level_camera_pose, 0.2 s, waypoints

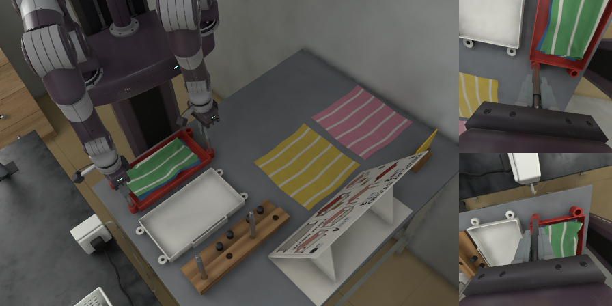R -392 995 632, 0 100 0, -63 0 77, 15. L -148 995 837, 0 100 0, -65 0 76, 15. Base. Camera 1122, -6 80 60, 100 8 0
R402749408500600500437500577015 L463749459500600500435500576015 B500500500

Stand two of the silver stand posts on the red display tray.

R402751408500600500437500577000 L463750459500600500435500576000
